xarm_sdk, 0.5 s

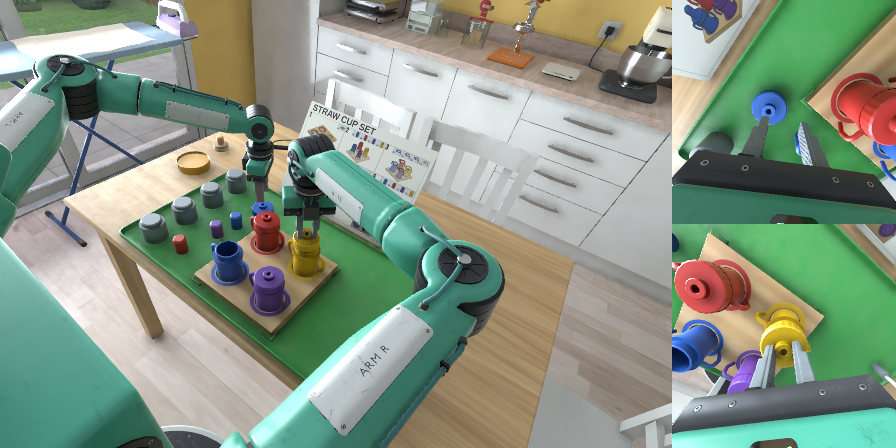R 601 34 149, 0 0 -100, 72 -69 0, 23. L 679 261 99, 0 -1 -100, -84 -54 1, 40. Base. Camera 131 -329 721, 63 39 -67, 60 -80 10
right.set_servo_cartesian([600.7, 33.6, 148.8, 179.8, 0.0, 46.0])
right.set_gripper_position(176)
left.set_servo_cartesian([678.8, 260.6, 99.5, 179.7, -0.5, -57.2])
left.set_gripper_position(306)
base.move(0.0, 0.0, 0.0)

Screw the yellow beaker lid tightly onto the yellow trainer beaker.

right.set_servo_cartesian([600.8, 33.7, 148.9, 179.9, 0.3, 46.1])
right.set_gripper_position(2)
left.set_servo_cartesian([696.2, 281.2, 55.7, 179.3, -0.2, -14.4])
base.move(0.0, 0.2, 0.0)
